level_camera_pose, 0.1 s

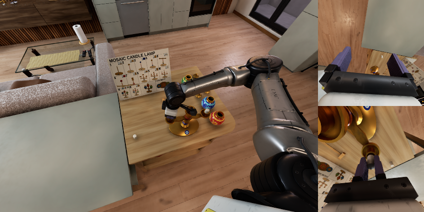R 63 556 305, 0 100 0, -23 0 -97, 19. L -405 307 -81, 0 100 0, -35 0 94, 94. Base. Camera 752, 0 84 54, 100 0 0
R516639326500600500477500403019 L399577230500600500465500594094 B500500500

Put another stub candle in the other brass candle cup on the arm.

R516640326499600500477500403000
